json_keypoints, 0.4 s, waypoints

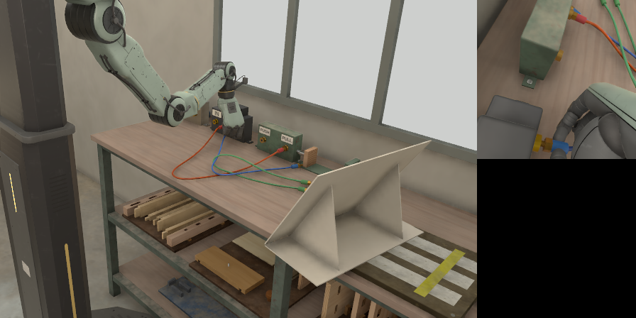R 707 127 40, 22 43 -87, -25 -84 -48, 0, tips 19 42 128, 25 68 131, 8 54 75, -14 52 67. Base. Camera -524 -1090 694, 66 63 -40, 70 -71 5
{"arm": {"points": [680.6, 74.7, 144.9, 709.2, 135.2, 44.8, 704.1, 118.4, 35.2], "thumb": [19.2, 42.1, 127.7], "index": [25.0, 67.9, 131.4], "middle": [8.2, 53.8, 75.3], "ring": [-14.0, 52.2, 67.2]}, "base": [0.0, 0.0, 0.000]}

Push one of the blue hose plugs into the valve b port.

{"arm": {"points": [682.9, 73.5, 144.0, 711.5, 136.6, 45.5, 708.3, 119.5, 35.6], "thumb": [25.2, 63.9, 115.8], "index": [29.0, 45.8, 116.5], "middle": [8.2, 54.0, 75.0], "ring": [-13.9, 51.4, 66.7]}, "base": [0.7, 0.0, -0.001]}
